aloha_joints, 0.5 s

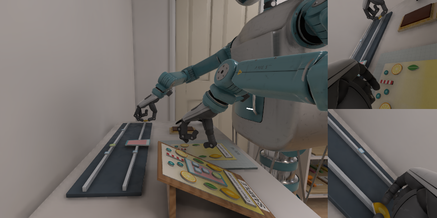R joints 68 50 -79 113 33 -68 66, 521 -200 27, 0 0 -100, 100 7 0, 9, tips 18 30 106, 18 65 108, 6 43 65. L joints 54 60 -75 141 34 -61 41, 353 140 39, 0 0 -100, -74 67 0, 32, tips 16 -14 108, 16 -79 109, 6 -44 74. Torso joints 266. Base. Camera 461 623 234, -3 -98 -17, -100 3 -1
[0.942, 1.054, -1.312, 2.467, 0.589, -1.072, 0.721, 0.33, 0.016, -0.014, 0.108, 0.016, -0.079, 0.109, 0.006, -0.044, 0.074, 1.182, 0.874, -1.378, 1.973, 0.568, -1.178, 1.156, 0.09, 0.018, 0.030, 0.106, 0.018, 0.065, 0.108, 0.006, 0.043, 0.065, 0.266, 0.000, 0.000, 0.000]

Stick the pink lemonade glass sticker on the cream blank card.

[0.921, 0.856, -1.286, 2.422, 0.394, -1.407, 1.101, 0.33, 0.016, -0.015, 0.108, 0.015, -0.080, 0.109, 0.006, -0.044, 0.074, 1.186, 0.917, -1.405, 2.131, 0.608, -1.130, 1.027, 0.00, 0.018, 0.036, 0.104, 0.019, 0.059, 0.106, 0.006, 0.045, 0.063, 0.266, 0.000, 0.000, 0.000]
